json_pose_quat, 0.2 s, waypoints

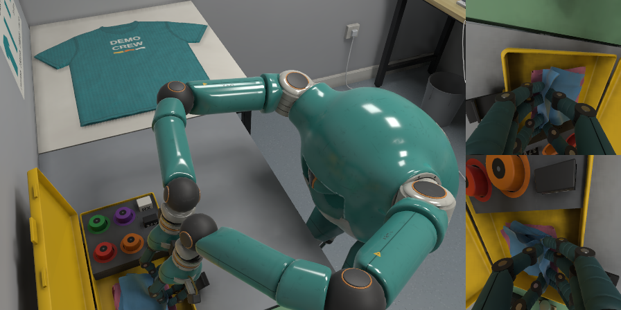R 606 -14 824, 36 3 -93, -92 14 -35, 0, tips 0 -7 145, 12 7 144, -12 6 147. L 612 54 823, 34 -10 -93, 93 -9 35, 0, tips 0 10 146, 12 -6 147, -12 -4 147. Base. Camera 696 509 1689, -35 -63 -70, -88 48 0
{"right": {"position": [0.606, -0.014, 0.824], "rotation": [0.150, -0.646, 0.741, -0.108], "gripper": 0.000, "thumb": [0.000, -0.007, 0.145], "index": [0.012, 0.007, 0.144], "middle": [-0.012, 0.006, 0.147]}, "left": {"position": [0.612, 0.054, 0.823], "rotation": [0.154, 0.732, 0.657, 0.095], "gripper": 0.000, "thumb": [0.000, 0.010, 0.146], "index": [0.012, -0.006, 0.147], "middle": [-0.012, -0.004, 0.147]}, "base": [0.000, 0.000, 0.000]}

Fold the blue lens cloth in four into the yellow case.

{"right": {"position": [0.605, -0.013, 0.826], "rotation": [0.135, -0.648, 0.744, -0.091], "gripper": 0.013, "thumb": [0.000, -0.018, 0.145], "index": [0.012, 0.017, 0.146], "middle": [-0.012, 0.017, 0.146]}, "left": {"position": [0.610, 0.055, 0.825], "rotation": [0.138, 0.733, 0.661, 0.080], "gripper": 0.013, "thumb": [0.000, 0.018, 0.145], "index": [0.012, -0.017, 0.146], "middle": [-0.012, -0.017, 0.146]}}
